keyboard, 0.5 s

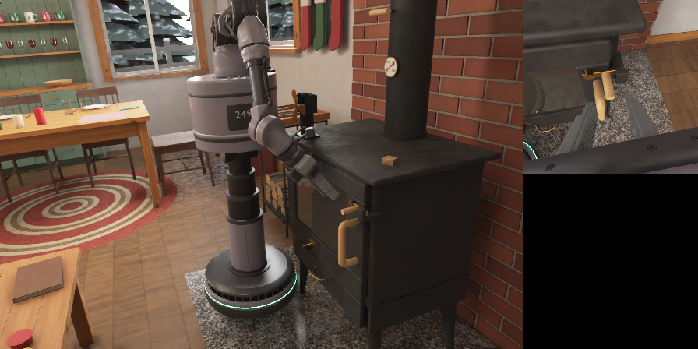R 163 429 968, 64 77 8, 34 -19 -92, 40. Camera 1249, -2 35 94, 100 7 0

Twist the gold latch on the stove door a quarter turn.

> d9 f11 w3 q1
